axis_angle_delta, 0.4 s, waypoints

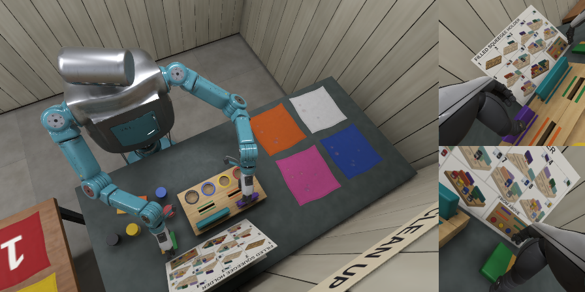R 629 -85 850, 0 1 -100, 99 -16 0, 96, tips 15 -10 123, 21 101 126, 4 103 126. L 609 290 955, 2 -8 -100, -96 27 -4, 44, tips 15 -18 124, 21 -76 126, 5 -76 125. Base. Camera 761 25 2016, -34 24 -91, 48 88 6

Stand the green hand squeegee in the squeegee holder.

right position: 0.1 0.0 -2.2; rotation: 0.40 -0.90 0.19 0.1; thumb: 0.0 -0.1 0.0; index: 0.0 0.2 -0.1; middle: 0.0 0.0 0.0
left position: -5.8 -8.7 4.6; rotation: -0.17 -0.23 -0.96 26.7; thumb: 0.0 0.0 0.0; index: 0.0 0.1 0.0; middle: 0.0 0.0 0.0
base: 0.0 0.0 0.0
